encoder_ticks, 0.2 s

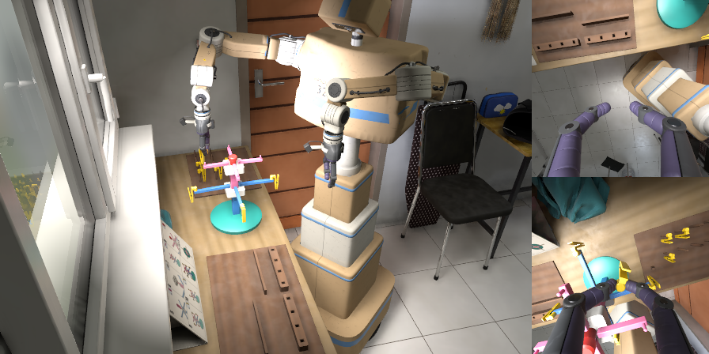R joints 107 51 -119 96 -74 8 -79, 387 -405 284, -2 -3 -100, -85 -53 3, 6, tips 0 -11 145, 0 11 146. L joints 114 12 -109 106 -70 18 -133, 356 119 349, 0 0 -100, -72 -70 0, 27, tips 0 22 146, 0 -22 147. Torso joints 607. Base. Camera 1419 688 1177, -65 -51 -57, -61 79 -1
3265,2630,689,3143,1201,2138,1154,6,0,-11,145,0,11,146,3340,2181,809,3250,1250,2250,540,27,0,22,146,0,-22,147,607,0,0,2048

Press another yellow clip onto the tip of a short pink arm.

3284,2534,683,3068,1203,2188,928,0,0,20,126,0,-31,115,3340,2180,810,3251,1250,2250,541,28,0,22,146,0,-22,147,607,0,0,2048
